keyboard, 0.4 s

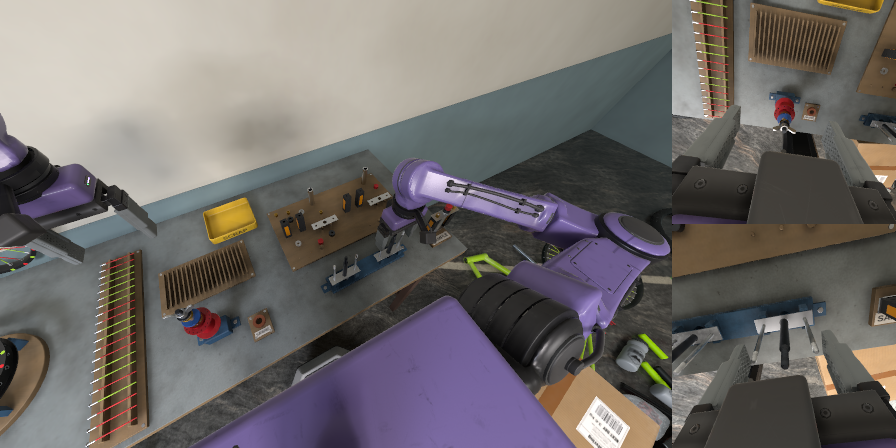R 157 512 319, 0 100 0, 88 0 48, 82. L -357 307 186, 0 100 0, 89 0 45, 94. Base. Head -27 55. Camera 620, 0 82 58, 100 0 0

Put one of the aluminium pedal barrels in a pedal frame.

R> a6 r22 w5 q1
